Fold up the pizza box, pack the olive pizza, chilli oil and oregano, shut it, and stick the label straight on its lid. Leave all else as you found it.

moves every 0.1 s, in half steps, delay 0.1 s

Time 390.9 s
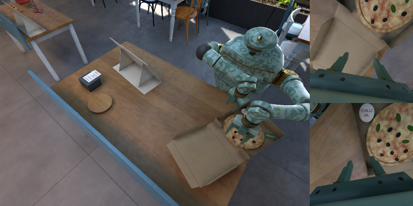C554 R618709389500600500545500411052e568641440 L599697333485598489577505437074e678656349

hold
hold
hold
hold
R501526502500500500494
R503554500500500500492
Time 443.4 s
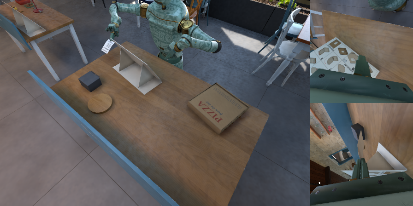C554 R412692553488530405521594527000e408677678 L526699506448581526562557447000e621680516

B441513500
B439514501
B441513501
B447512501
B454510500
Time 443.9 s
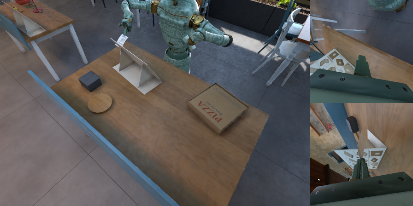C554 R439691573488530405521594527000e434677697 L553699526448581526562557447000e647680536

B464508500
B475506501
B487503500
B497502500
B500506500
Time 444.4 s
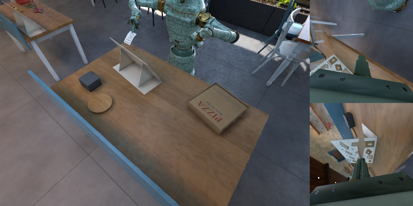C554 R451691582488529405521594527000e444677704 L565699535448581526562557447000e657680543

B501512500
B501518500
B501524500
B501529500
B500535500
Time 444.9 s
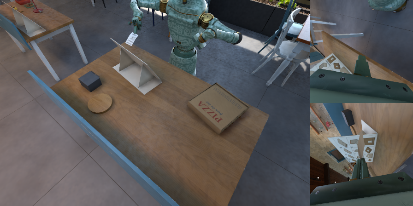C554 R457692575488530405521594527000e452677697 L571699528448581526563557447000e665680535

B500540500
B501544500
B501549500
B500553500
B500556500
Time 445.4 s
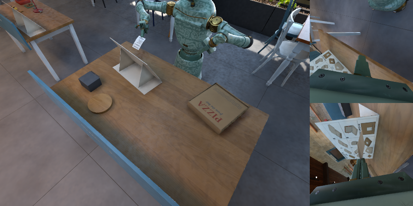C554 R473692561488530405521594527000e467677684 L587699514448581526563557447000e680680522

B500559500
B501561500
B501565500
B500566500
B500566500
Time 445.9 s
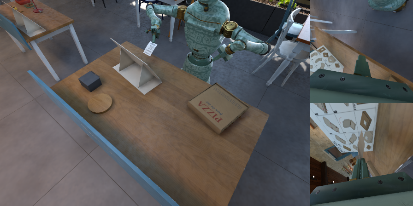C554 R502692537488530405521594527000e498677658 L616699490448581526562557447000e711680496

B501567500
B501567500
B500566500
B500565500
B501564500
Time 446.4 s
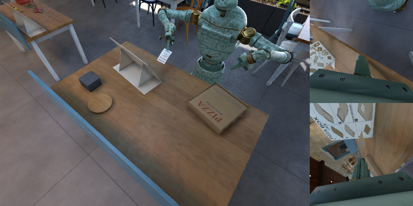C554 R530692513488530405521594527000e526677633 L644699466448581526562557447000e739680472

B501561500
B500559500
B500556500
B500553500
B500548500
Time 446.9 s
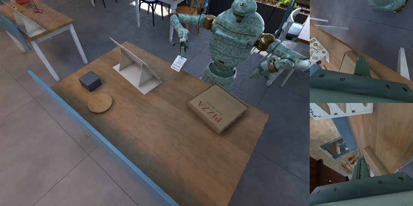C554 R555691491488530405521594527000e550677613 L669699444448581526562557447000e763680451

B501544500
B501539500
B500534500
B500529500
B500524500
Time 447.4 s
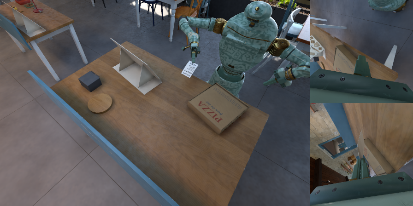C554 R570692478488530405521594527000e563677601 L684699431448581526562557447000e776680439

B500518500
B500512500
hold
hold
hold
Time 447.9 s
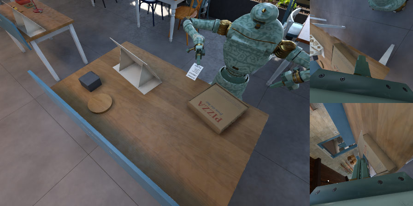C554 R577691472488530405521594527000e570677595 L691699425448581526562557447000e783680434

hold
R506498495
R528500471500504500500
R551504443500508500500
R564504430500510500500
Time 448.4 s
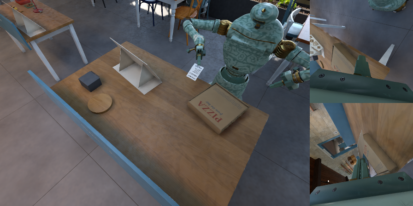C554 R581692468487530406522594527000e568678586 L691699426448581526562557447000e783680434

R564502430498510501500
R563500433500508503500
R565502431500508503500e513504389
R565502431498510501500
R565502431500510500500
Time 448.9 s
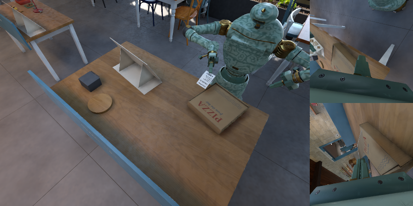C554 R598693448478529407523594524000e570681556 L690699426448581526562557447000e783680434

R563502433500508500500
R563502433498508501500
R563502433498510501500e554502403
R565504431500510500500
R565502431500508500500
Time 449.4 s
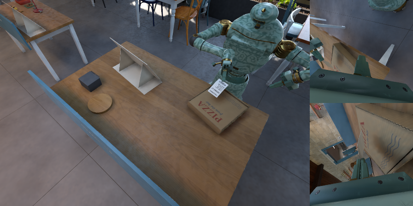C554 R616694428470529409526594522000e584683528 L691699426448581526563557447000e783680434

R560502435500508500500
R536500462
R511500491
hold
hold
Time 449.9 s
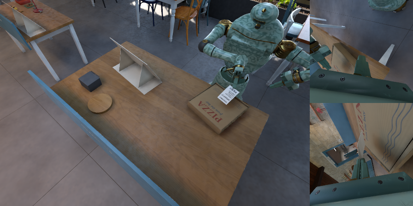C554 R626695417466530411527594521000e594684518 L691699425448581526562557447000e783680434

hold
hold
R490524498502500499500
R481548493503502497500e495516504
R482556494502502496500e498520504
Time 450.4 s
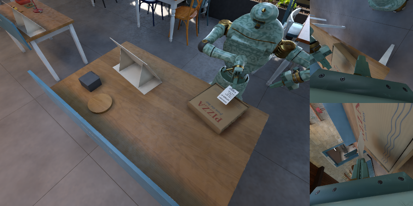C554 R624699417466531411528593522000e593686518 L691699426448581526562557447000e783680434

R490550498503500495500
R500542503503500495500
R507538508503500495500
R509532508505500496500
R509528508503500497500
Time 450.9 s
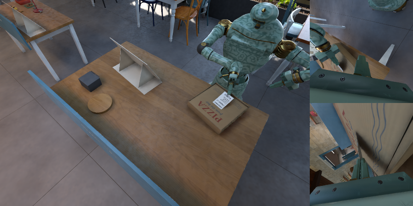C554 R623711417467535412532591524000e594691519 L691699425448581526562557447000e783680434

R507516505
R503504503502500499510
R501498502502500499509
hold
hold
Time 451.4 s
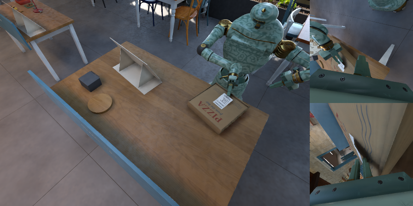C554 R624714418468537413534591526008e594693519 L691699426448581526562557447000e783680434

hold
hold
R503498503
R519494516502500496500
R535488528506500492500e502496496
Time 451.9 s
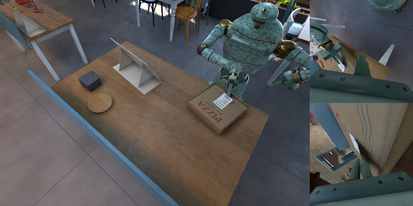C554 R625714418468537413534590526008e594693519 L691699425448581526562557447000e783680434

R538478528511500488500e502486493
R532472522513500484500e503480492
R517478514
R505492506503500497500
hold
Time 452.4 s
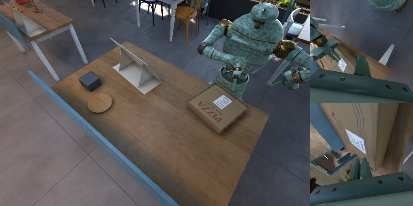C554 R632709424472547416543584533008e594690518 L691699426448581526562557447000e783680434

hold
R483502486509506492491
R464504467521510485500
R459504461524510482500
R457504463523510483500
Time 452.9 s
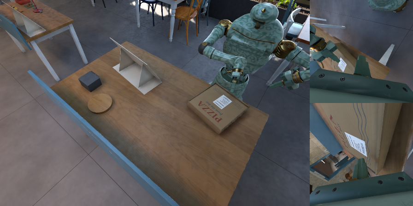C554 R628710420472555421549579537000e596688517 L691699426448581526562557447000e783680434

R456504464523510483500
R460504466523510483500
R468510472520508486500
R477516480513506491500
R488526489506502495500
